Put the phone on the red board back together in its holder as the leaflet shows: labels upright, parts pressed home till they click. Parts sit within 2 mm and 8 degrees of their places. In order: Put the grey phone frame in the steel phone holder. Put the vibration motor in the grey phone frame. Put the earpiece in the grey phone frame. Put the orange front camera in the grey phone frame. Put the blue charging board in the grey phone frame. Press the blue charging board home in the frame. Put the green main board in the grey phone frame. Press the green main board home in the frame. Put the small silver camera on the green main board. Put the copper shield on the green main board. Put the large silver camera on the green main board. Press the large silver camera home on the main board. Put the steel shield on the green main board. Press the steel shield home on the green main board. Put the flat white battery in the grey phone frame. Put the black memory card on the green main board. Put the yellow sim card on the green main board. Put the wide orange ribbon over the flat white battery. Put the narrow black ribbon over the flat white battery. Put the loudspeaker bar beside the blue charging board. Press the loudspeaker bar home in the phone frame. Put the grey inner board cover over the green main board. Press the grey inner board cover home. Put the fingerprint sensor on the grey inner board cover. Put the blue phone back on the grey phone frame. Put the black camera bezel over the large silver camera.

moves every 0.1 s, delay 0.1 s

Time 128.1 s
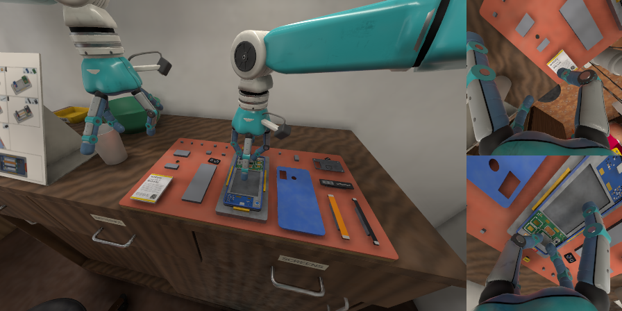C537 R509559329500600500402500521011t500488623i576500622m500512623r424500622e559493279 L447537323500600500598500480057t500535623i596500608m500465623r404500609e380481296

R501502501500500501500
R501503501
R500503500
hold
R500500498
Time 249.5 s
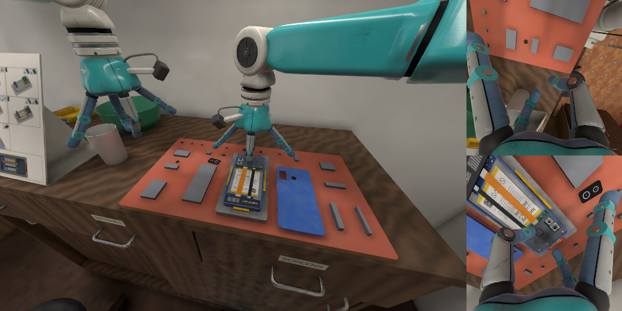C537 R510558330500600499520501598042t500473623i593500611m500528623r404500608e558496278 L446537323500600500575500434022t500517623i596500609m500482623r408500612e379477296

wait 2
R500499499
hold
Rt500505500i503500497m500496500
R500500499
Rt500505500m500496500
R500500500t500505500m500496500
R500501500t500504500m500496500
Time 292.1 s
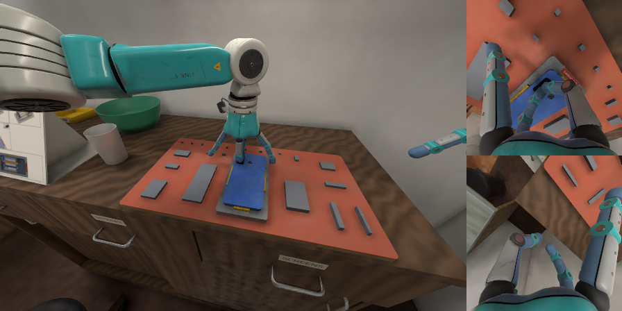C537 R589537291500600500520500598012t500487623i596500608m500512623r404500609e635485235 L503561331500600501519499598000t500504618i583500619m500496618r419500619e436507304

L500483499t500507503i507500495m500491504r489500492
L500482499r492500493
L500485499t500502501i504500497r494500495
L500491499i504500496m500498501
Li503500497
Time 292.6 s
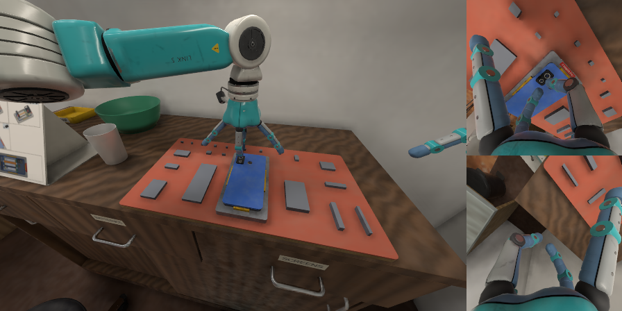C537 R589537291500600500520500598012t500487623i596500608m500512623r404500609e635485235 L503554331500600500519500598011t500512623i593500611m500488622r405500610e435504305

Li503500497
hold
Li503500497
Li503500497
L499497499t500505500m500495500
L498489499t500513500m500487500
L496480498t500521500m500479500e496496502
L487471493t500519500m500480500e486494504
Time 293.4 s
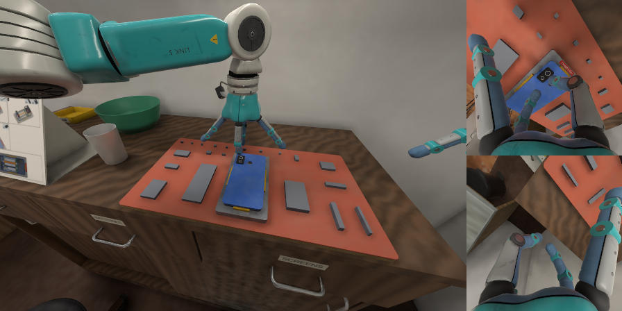C537 R589537291500600500520500598012t500487623i596500608m500512623r404500609e635485235 L502551330500600500519500598027t500521623i594500611m500480623r404500608e435503305

L476466486e472483508
L467466481m500493500e461473510
L461469477e455471507
L462475477e458474503
L466479480e466481499
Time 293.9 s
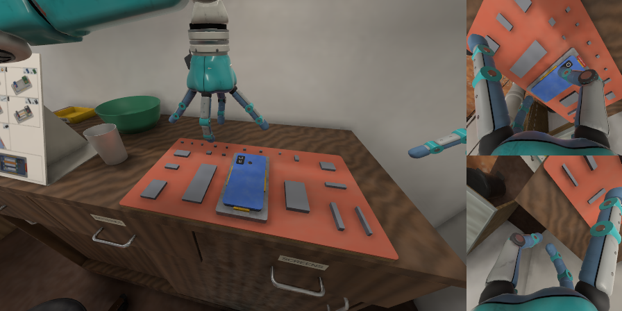C537 R589537291500600500520500598012t500487623i596500608m500512623r404500609e635485235 L487535322500600501519499598059t500537623i594500611m500464623r404500608e419493309

L475485485e475490497
L484491490e484491498
L493496495e493491500
L498498498e498497500
hold
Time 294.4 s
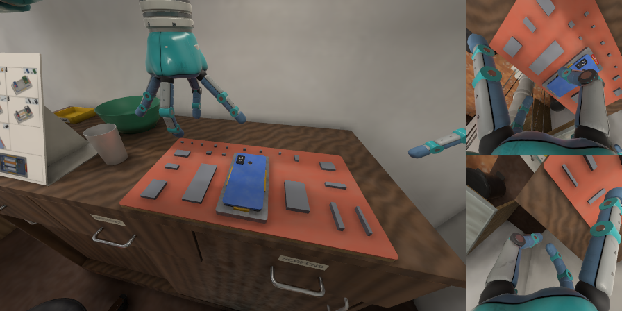C537 R589537291500600500520500598012t500487623i596500608m500512623r404500609e635485235 L478530316500600501519499598060t500537623i594500611m500464623r404500608e406486308

hold
hold
hold
hold
hold
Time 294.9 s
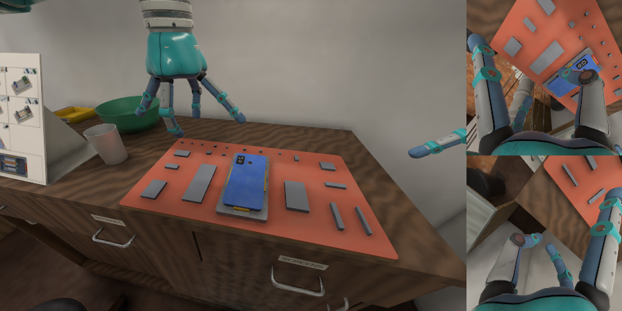C537 R589537291500600500520500598012t500487623i596500608m500512623r404500609e635485235 L478530316500600500519500598060t500537623i594500611m500464623r404500608e406486308

hold
hold
hold
hold
hold
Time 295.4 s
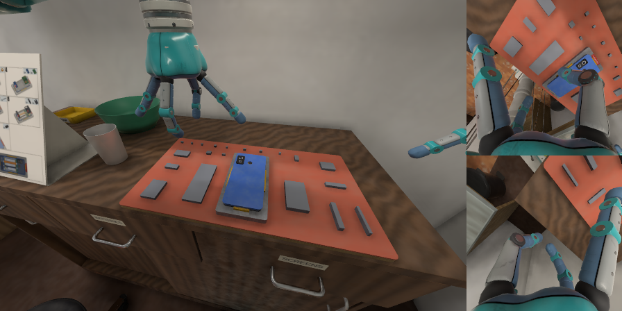C537 R589537291500600500520500598012t500487623i596500608m500512623r404500609e635485235 L478530316500600500519500598060t500537623i594500611m500464623r404500608e406486308

done
